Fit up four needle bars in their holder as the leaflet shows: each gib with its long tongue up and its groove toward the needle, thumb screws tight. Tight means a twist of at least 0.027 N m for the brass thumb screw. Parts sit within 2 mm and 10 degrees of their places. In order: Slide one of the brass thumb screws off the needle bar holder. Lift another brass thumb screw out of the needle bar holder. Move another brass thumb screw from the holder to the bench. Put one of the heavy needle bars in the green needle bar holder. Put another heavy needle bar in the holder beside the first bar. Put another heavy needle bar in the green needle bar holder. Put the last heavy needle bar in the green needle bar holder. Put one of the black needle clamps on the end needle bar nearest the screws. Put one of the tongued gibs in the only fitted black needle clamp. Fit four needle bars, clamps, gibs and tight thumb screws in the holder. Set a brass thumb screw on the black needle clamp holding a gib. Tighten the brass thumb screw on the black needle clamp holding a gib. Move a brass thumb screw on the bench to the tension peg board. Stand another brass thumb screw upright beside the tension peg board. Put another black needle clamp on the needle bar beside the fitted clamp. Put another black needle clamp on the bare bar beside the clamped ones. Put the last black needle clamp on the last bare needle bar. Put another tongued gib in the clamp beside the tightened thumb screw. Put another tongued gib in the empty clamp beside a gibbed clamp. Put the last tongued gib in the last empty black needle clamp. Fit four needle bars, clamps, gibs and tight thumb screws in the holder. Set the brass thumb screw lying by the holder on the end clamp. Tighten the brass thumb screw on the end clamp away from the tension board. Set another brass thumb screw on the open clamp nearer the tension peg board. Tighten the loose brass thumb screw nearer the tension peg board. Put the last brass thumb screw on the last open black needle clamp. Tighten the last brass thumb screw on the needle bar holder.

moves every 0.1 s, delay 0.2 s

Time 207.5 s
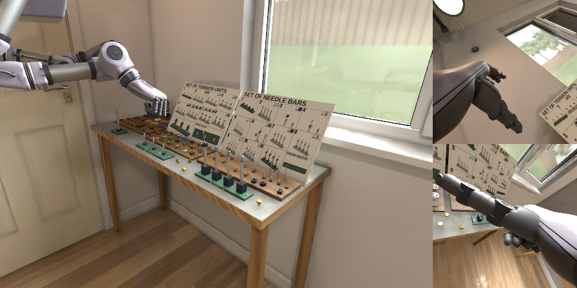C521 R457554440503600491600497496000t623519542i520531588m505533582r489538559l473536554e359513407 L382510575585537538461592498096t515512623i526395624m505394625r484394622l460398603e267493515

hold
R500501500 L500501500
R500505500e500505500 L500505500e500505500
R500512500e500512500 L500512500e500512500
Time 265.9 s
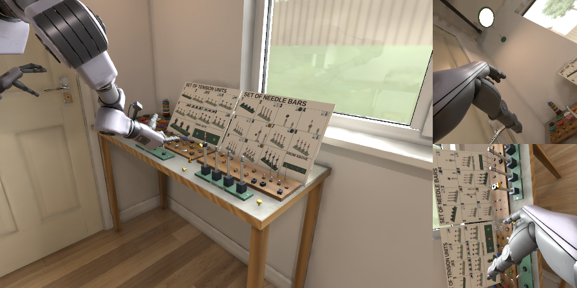C521 R458568469527500596562576483070t515488623i526602626m505544574r489540566l473538559e440495372 L304537540555537575467592479096t515512623i526395624m505394625r484394622l460398603e234519432

R490500490
R486500485
R484500483
R484500484
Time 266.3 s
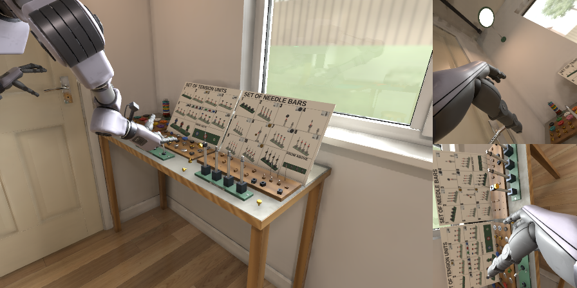C521 R456568466527500596562576482069t515488623i526602626m505544574r489540566l473538559e439494370 L304537540555537575467592479096t515512623i526395624m505394625r484394622l460398603e234519432

R487500487
R493500493
hold
hold
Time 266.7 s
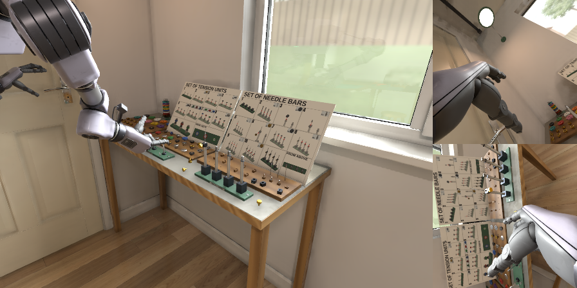C521 R450568460527500596562577482069t515488623i526602626m505544574r489540566l473538559e435492366 L304537540555537575467592479096t515512623i526395624m505394625r484394622l460398603e234519432

hold
hold
R500497500e500497500 L500498500
R500491500e500491500 L500491500e500491500
R500483500e500483500 L500483500e500483500
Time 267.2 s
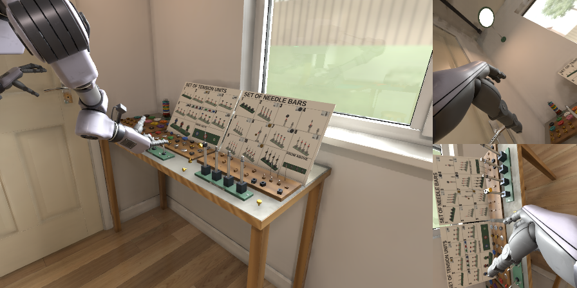C521 R450568460527500596562576483069t515488623i526602626m505544574r489540566l473538559e435492366 L304537540555537575467592479096t515512623i526395624m505394625r484394622l460398603e234519432

R500479500e501478500 L500478500e499478500
R500479500e499479499 L500479500e500478500
R500484500e498484499 L500484500e501483500
R500492500e498492499
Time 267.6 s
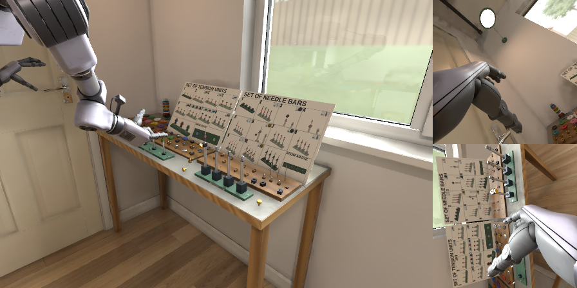C521 R450560460527500596562576483069t515488623i526602626m505544574r489540566l473538559e435486366 L304529540555537575467592479096t515512623i526395624m505394625r484394622l460398603e234513432

L500498500
hold
hold
hold
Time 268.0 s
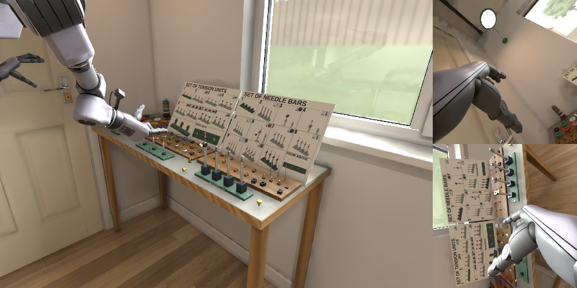C521 R450557460527500596562576483069t515488623i526602626m505544574r489540566l473538559e435482366 L304526540555537575467592479096t515512623i526395624m505394625r484394622l460398603e234509432

B504500495
B516499483
B532498466
B546497450
B554496440
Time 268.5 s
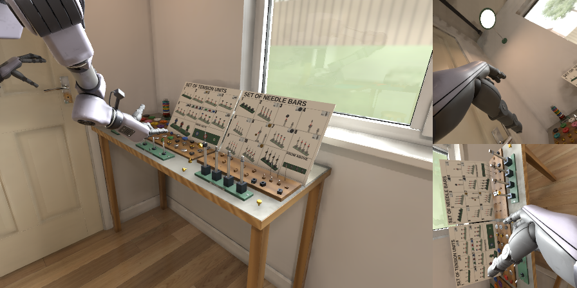C521 R450558459529500596562577481069t515488623i526602626m505544574r489540566l473538559e434482366 L306526542556537574466592479096t515512623i526395624m505394625r484394622l460398603e235508436

B556496437
B553496441
B544497451
B529498467
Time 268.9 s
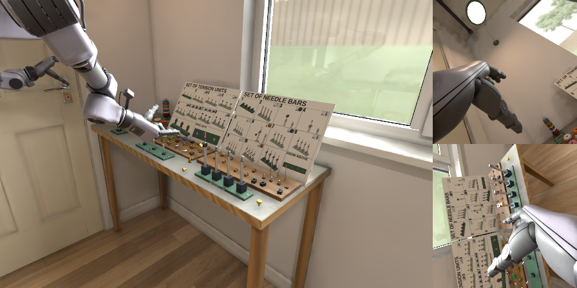C521 R463557458544500590558577472069t515488623i526602626m505544574r489540566l473538559e432482368 L334526562567537564463592485096t515512623i526395624m505394625r484394622l460398603e245509468

B512499485
hold
hold
hold
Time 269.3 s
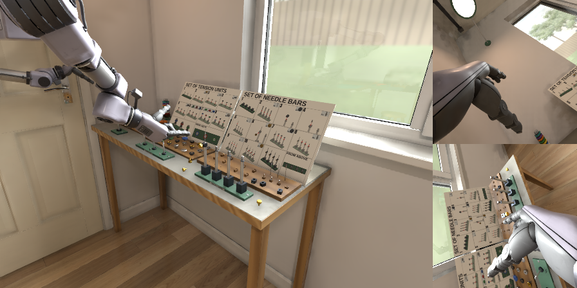C521 R471557455553500585555576466069t515488623i526602626m505544574r489540566l473538559e430482369 L354526573574537557462592489096t515512623i526395624m505394625r484394622l460398603e255509489

hold
hold
hold
hold
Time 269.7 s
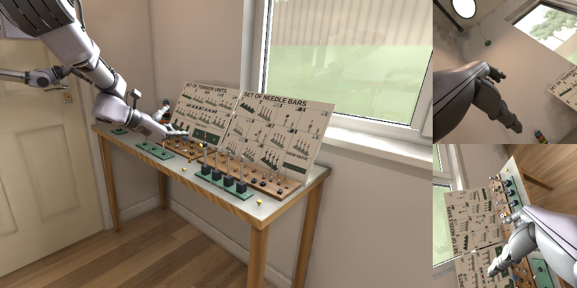C521 R470557455553500585555576466069t515488623i526602626m505544574r489540566l473538559e430482368 L352526572573537557462592489096t515512623i526395624m505394625r484394622l460398603e255508488

R500499502501499499500
R501498504502498499500
R502497507504497498500
R502495510505495497500
R501493513507494496500
